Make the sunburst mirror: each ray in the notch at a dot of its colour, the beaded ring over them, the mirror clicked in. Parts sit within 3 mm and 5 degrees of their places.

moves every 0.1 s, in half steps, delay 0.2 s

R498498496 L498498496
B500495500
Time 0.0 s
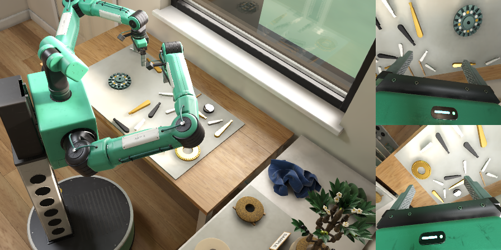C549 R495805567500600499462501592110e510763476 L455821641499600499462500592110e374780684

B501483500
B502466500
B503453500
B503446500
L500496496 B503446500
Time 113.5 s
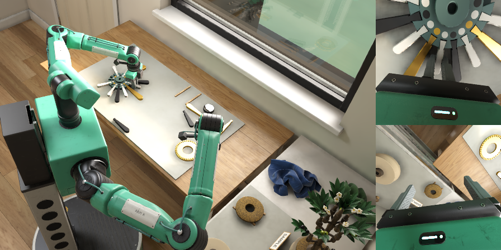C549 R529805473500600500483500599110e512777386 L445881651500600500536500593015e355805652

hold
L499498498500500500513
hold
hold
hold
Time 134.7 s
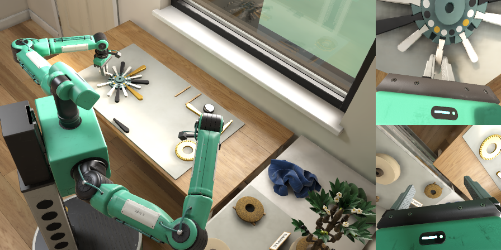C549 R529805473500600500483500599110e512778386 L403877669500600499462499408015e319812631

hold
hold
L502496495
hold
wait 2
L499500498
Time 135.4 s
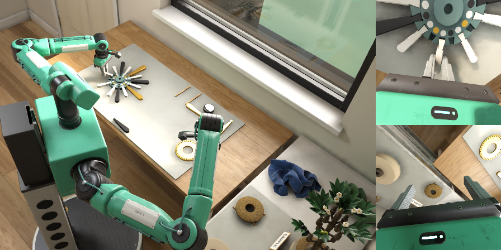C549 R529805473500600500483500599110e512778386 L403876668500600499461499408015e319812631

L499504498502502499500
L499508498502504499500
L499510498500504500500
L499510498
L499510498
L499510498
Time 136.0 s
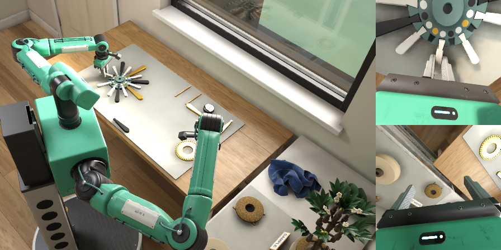C549 R529805473500600500483500599110e512778386 L403879668500600499459499409015e319812632

L499508498
L499508498
hold
hold
hold
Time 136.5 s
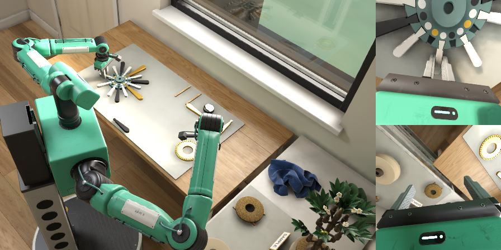C549 R529805473500600500483500599110e512778386 L403881668500600500459500409015e319812632

hold
L497500499500500500512
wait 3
L499496498
L499492498
L499486498
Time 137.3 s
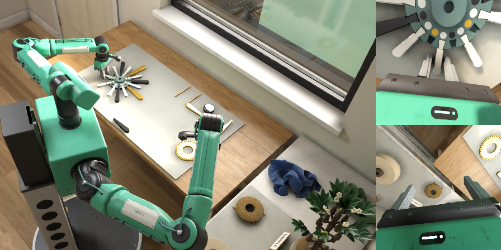C549 R529805473500600500483500599110e512778386 L403882668500600499459499409027e319811632

L499474498
L505462496e500506500
L519450488500502500500e510504509
L541450478500504500500e524502520
L570462465500506500500
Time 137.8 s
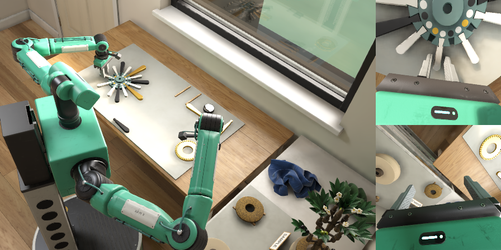C549 R529805473500600500483500599110e512778386 L404876668500600499459499409027e319812632

L594478455500508500500
L612492447500508500500
L621496443500510500500
L622498440500510500500
L624496439500510500500
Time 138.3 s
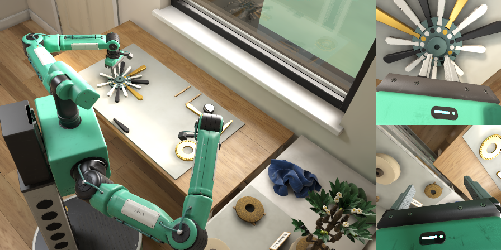C549 R529805473500600500483500599110e512777386 L426869658500600500454499411027e338808645

L622498440500510500500
L622498440499510498500
L623496442501510497500
L623496442501510497500e639482518
L622498440499510498500e641482508
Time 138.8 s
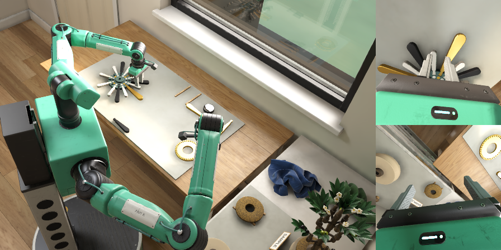C549 R529805473500600500483500599110e512777386 L458869642499600499446499416027e371803656

L622496440499510498500e639482498
L622496440500510500500e643490488
L623496442502510499500e641492478
L625498441501510497500e639496468
L623498442499510498500e631500460
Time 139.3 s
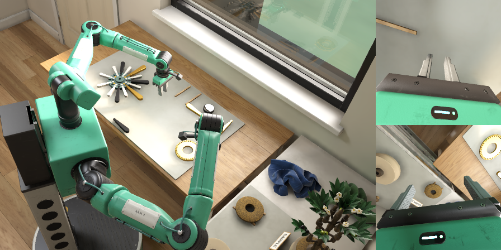C549 R529805473500600500483500599110e512777386 L487869628499600500439499421027e400799655

L618498444499510498500e625502452
L607504449501510497500e611506449
L585518461501508497500e591514454
L560524472e563514464
L529524487499502498500
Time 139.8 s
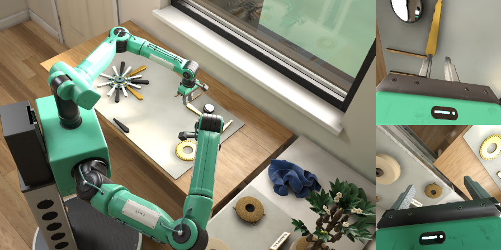C549 R530805473500600500483500599110e511777386 L521870612499600500432500427027e437800642

L510520498
hold
hold
hold
hold
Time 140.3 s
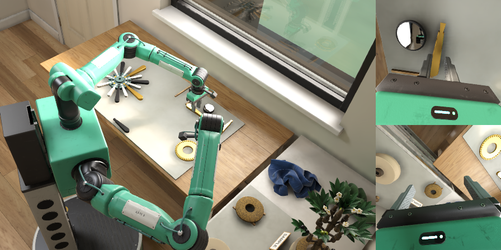C549 R529805473500600500483500599110e511778386 L528875609500600499431500428027e441802639

hold
hold
L496498502
L494500502
hold
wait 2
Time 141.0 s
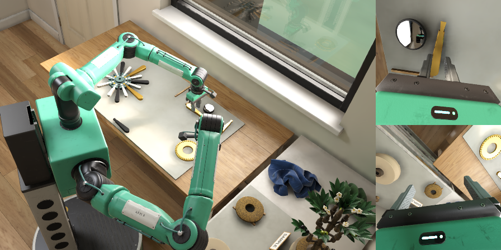C549 R530805473500600500483500599110e511778386 L527875609500600500431500428027e441802639

L501504502500502500504
L503514503
L503524503
L501526502
L498522501
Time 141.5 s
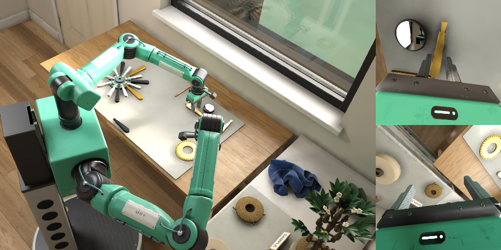C549 R530805473500600500483500599110e511778386 L528878610500600500430500429031e442803639

L497516499
hold
hold
hold
L498498501500500500484
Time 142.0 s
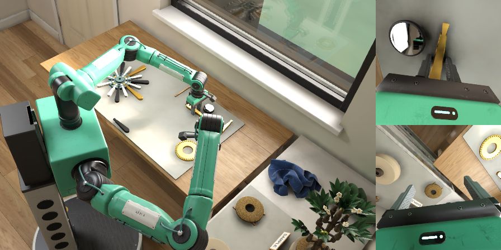C549 R529805473500600500483500599110e511778386 L528882610500600499430500429031e442805639

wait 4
L498498501500500500490
L498496501
L497492499
L497482499
L497472499
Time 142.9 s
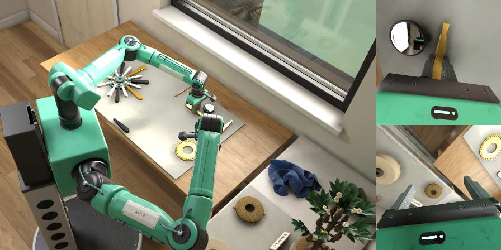C549 R530805473500600500483500599110e511778386 L528882610500600499430499429020e442805639

L491460504
L477450512
L454452524e462476523
L429466537e435476535
L408482549
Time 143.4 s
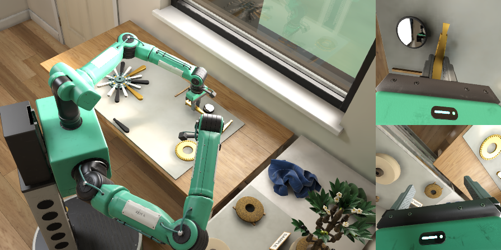C549 R530805473500600500483500599110e511778386 L525873612500600500430500429020e436800642

L392492558
L387496562
L386500563
L385500561e387504525
L385498561e383504518
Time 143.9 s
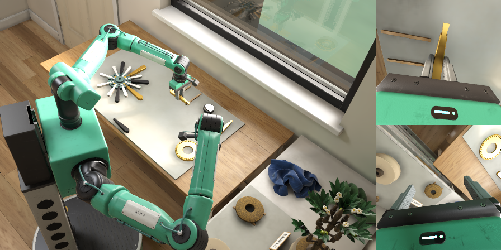C549 R529805473500600500483500599110e511778386 L500869626500600499430500429020e409800653

L385498561e382504510
L383500562
L387498562
L386498563
L385498561
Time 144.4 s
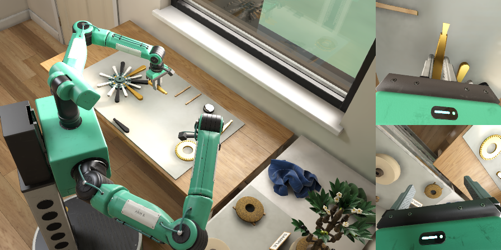C549 R529805473500600500483500599110e511778386 L473869641500600499430500429020e382801656

L385498561
L385498561
L387498560
L386498563503500501500
L385498561
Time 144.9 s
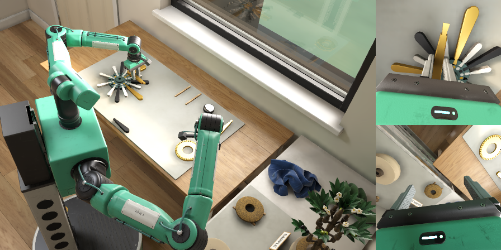C549 R529805473500600500483500599110e512778386 L441869659500600499430499429020e346807649

L388500559e426516456
L388502559e433520455
L404510550e449516463
L424526540e464510472
L450532526
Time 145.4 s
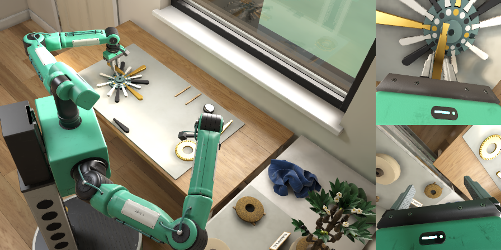C549 R529805473500600500483500599110e512778386 L412870676500600500430500429020e326811637

L473528514
L488518503
hold
hold
hold
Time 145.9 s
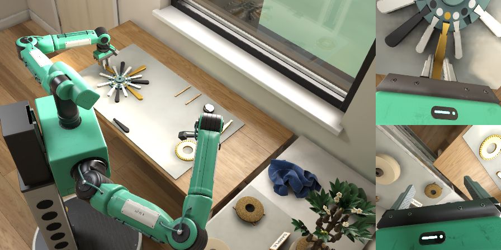C549 R529805473500600500483500599110e512778386 L403877681500600500430500429020e323812635

hold
hold
L501496497
L503496497
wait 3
L498500496500502500500
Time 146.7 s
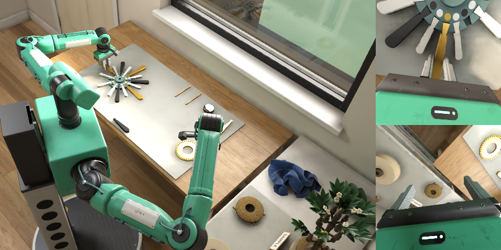C549 R529805473500600500483500599110e512778386 L403877681500600500430500429020e323811635

L497504497
L497508497500502500500
L499510498
L499510498
L499508498
L499508498
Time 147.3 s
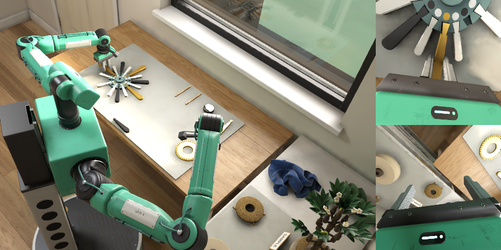C549 R529805473500600500483500599110e512778386 L403879681500600500429500430020e323811635

L499510498
L499508498
hold
hold
L499498498500500500510
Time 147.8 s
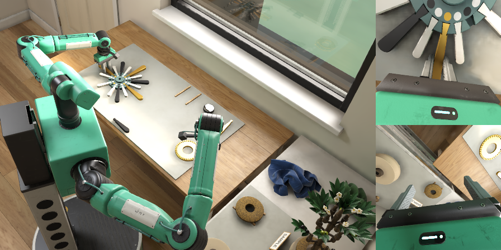C549 R529805473500600500483500599110e512778386 L403882681500600500429500430020e324811636

L499498498500500500509
hold
hold
L499496498
L499494498
L499490498
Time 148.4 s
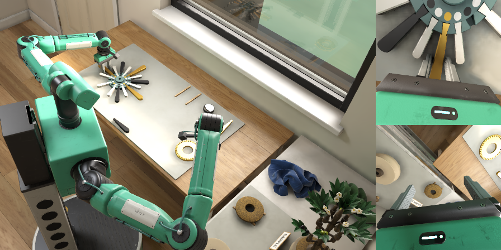C549 R529805473500600500483500599110e512778386 L403882681500600500429499430029e324811636

L499478498
L499464498
L499450498
L498440496e497506497
L498440496e497508497
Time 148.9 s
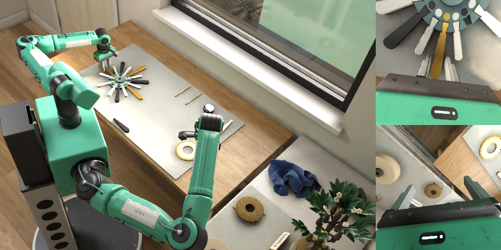C549 R529805473500600500483500599110e512778386 L403875681500600500429500430029e323811635

L499448498
L499466498
hold
hold
hold
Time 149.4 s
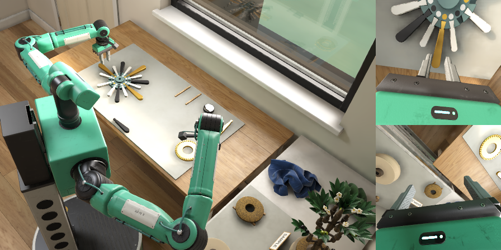C549 R529805473500600500483500599110e512778386 L403865681500600500429500430029e323812635

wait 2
B500495499
B499483496
B499468493
L502490490 B498456490
B498446488
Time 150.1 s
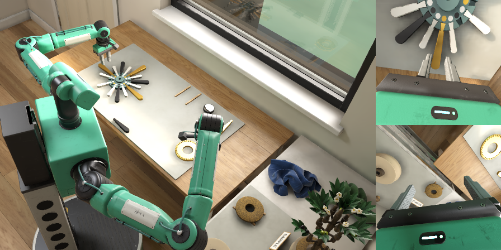C549 R530804469500600499484501599110e513778378 L405866677500600499428499430029e326812629

B497439486
B497436486
B497437486
B497440486
B497449488
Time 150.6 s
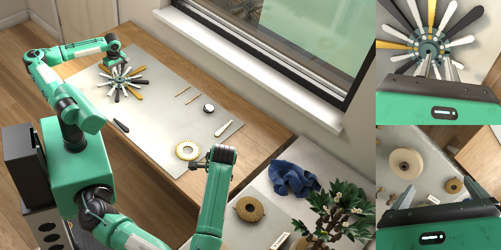C549 R539805437500600500488500599110e516778351 L422865651500600500425500433029e340812609

B498459491
B499473494
B500487497
hold
hold
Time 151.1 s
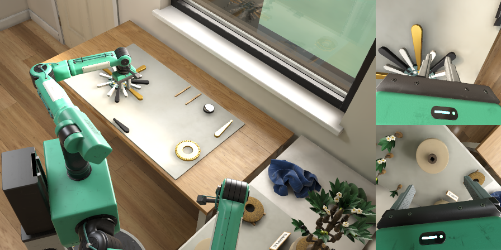C549 R545805407500600500492500600110e519778323 L437864625500600500423500436029e353812587

hold
hold
hold
hold
hold
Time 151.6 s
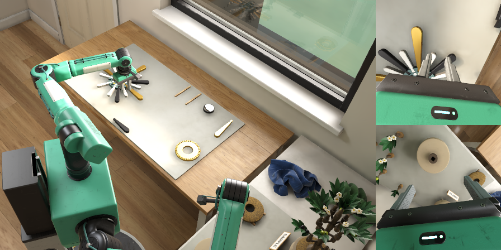C549 R544805408500600500492500600110e519778323 L437865626500600500423499436029e353812587

L499498494500508500500
L499498487500520500500
L499498477500540500500
L498498466500558500500
L499496457500574500500e487506490
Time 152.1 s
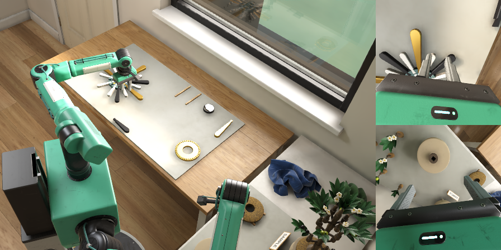C549 R545805408500600500492500600110e519778323 L437865624500600500417499444029e352811587

L499496452500584500500e487508490
L501498452500586500500e491502493
L499500452500588500500e491498493
L501498452500588500500e488500492
L498498451500588500500e492502492
